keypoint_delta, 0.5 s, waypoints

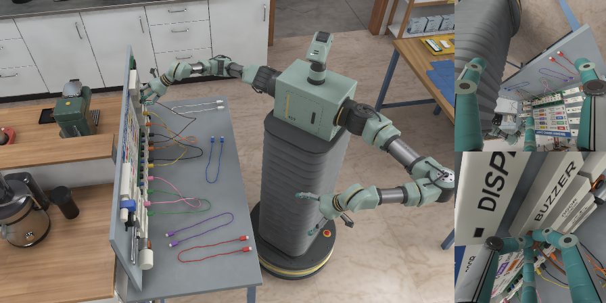R -451 1174 1409, -78 62 -10, 61 79 8, 5, tips 0 -4 140, 14 4 144, -13 4 144. L 279 1205 771, -41 85 34, -22 27 -94, 142, tips 0 82 147, 71 -41 147, -71 -41 147. Base. Camera 1491, -3 74 67, 100 4 0

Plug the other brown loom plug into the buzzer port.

R501502501495493499504505500t500510492i470486478m529486478 L496500500501501500501500500 B500500500
